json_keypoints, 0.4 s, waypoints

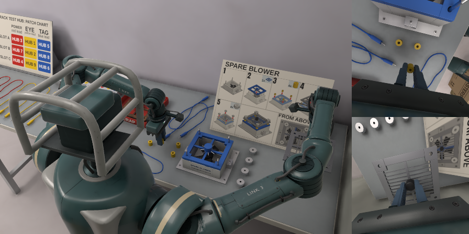R 608 -335 144, 1 1 -100, 97 22 1, 22. L 399 163 63, 1 0 -100, -98 -21 -1, 17. Base. Camera -224 -486 968, 56 50 -66, 62 -78 -7
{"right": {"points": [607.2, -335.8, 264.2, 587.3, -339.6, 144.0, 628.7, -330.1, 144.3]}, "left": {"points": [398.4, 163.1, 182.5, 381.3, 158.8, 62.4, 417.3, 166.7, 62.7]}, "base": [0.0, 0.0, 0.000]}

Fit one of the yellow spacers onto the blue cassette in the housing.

{"right": {"points": [607.2, -335.8, 265.0, 591.6, -338.6, 144.8, 624.4, -331.1, 145.1]}, "left": {"points": [401.4, 104.9, 254.9, 387.1, 101.4, 134.8, 417.3, 108.0, 135.0]}, "base": [-0.1, -0.1, 0.000]}
